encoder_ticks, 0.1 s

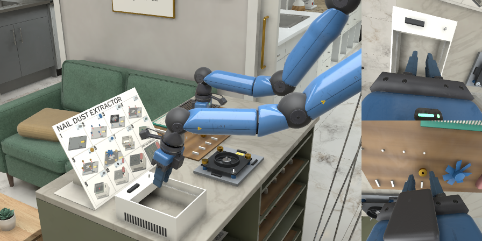R joints 33 23 71 0 -94 -7, 494 -484 54, 0 0 -100, -44 -90 0, 39. L joints -13 45 45 9 -74 152, 717 34 130, 23 -20 -95, -64 -77 0, 24. Torso joints 829. Base. Camera 803 1247 864, -11 -91 -40, -99 13 -2
2423,2306,2859,2049,976,1973,39,1899,2559,2555,2146,1211,3779,24,829,0,0,2048

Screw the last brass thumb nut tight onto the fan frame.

2425,2312,2851,2049,978,1953,39,1899,2559,2555,2146,1211,3779,24,829,0,0,2048
